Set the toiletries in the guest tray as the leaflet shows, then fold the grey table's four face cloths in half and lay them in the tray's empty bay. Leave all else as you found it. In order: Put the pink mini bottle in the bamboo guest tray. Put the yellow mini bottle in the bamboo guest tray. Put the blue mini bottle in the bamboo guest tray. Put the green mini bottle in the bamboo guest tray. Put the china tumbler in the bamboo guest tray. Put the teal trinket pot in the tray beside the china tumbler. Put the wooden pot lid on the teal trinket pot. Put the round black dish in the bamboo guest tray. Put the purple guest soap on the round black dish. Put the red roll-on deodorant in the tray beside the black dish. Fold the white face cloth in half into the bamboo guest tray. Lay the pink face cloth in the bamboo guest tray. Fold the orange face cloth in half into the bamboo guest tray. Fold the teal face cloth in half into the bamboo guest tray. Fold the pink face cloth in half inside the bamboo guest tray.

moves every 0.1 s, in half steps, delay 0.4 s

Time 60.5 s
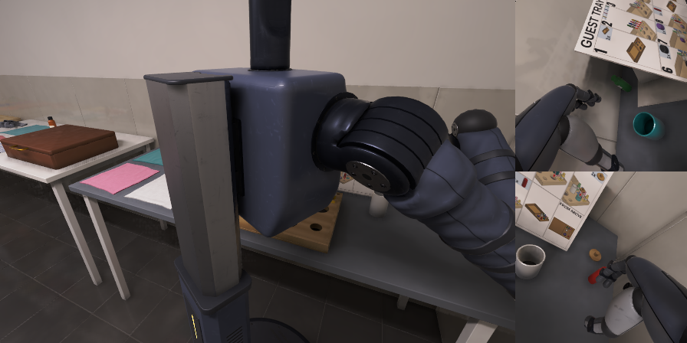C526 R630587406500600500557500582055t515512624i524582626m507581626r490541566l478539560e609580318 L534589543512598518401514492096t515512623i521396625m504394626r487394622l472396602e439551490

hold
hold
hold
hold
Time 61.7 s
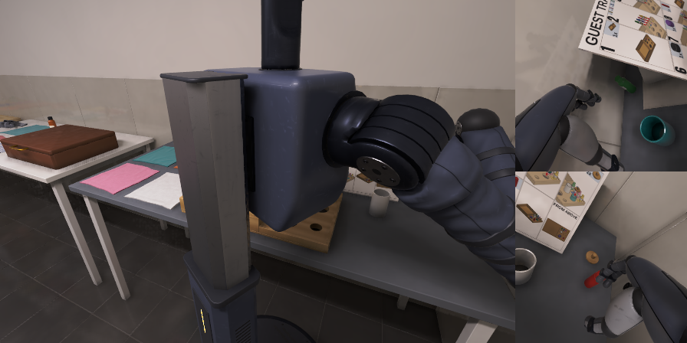C526 R631586407500600500557500582055t515512624i524582626m507581626r490541566l478539560e610580319 L535589544512598518401514493095t515508624i521401626m504396626r487395622l472397603e440551490

L507506505507524495500i500511500m500512500r500511500l501510502
L507506507507524495500t500494500i500511500m500505500r500509500l500508501
L507506507507524495500t500496500i500505500m500505500r500505500l500506500
L507506505507524495500t500497500i500503500r500503500
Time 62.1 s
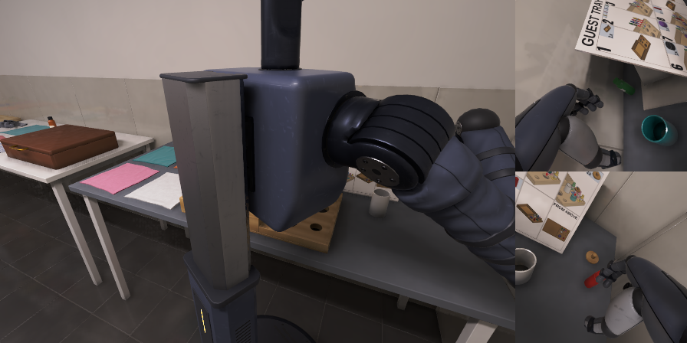C526 R631586406500600500557500582055t515512624i524582626m507581626r490541566l478539560e610580319 L536590544516597520401516504071t515495624i521408625m504409626r487409622l472406607e442554490

L507506507507524495500t500500499i500501500m500501500
L507506507507524497500t500494499i500505499m500502499
L507506505507524497500t500498500i500501500m500501500
L507506505507524495500t500492500i500504500m500503500
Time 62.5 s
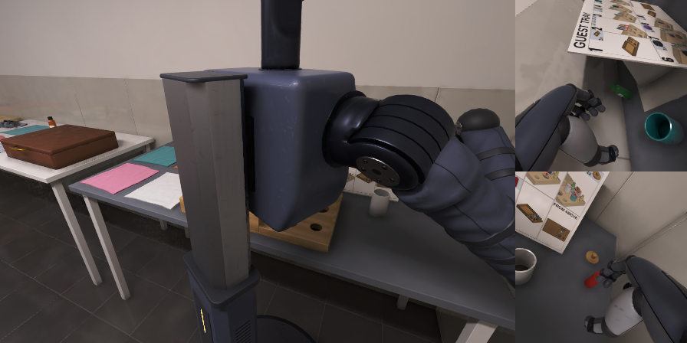C526 R631586406500600500557500582055t515512624i524582626m507581626r490541566l478539560e610580319 L538591546523595522404519522054t515488624i521420626m504418626r487419622l473417609e447559491

L507506505507526495500t500501500i500498500m499500500
L507506507507524495500t500502500i500498500
L509506508507524497500m500499500
L509506508507524497500
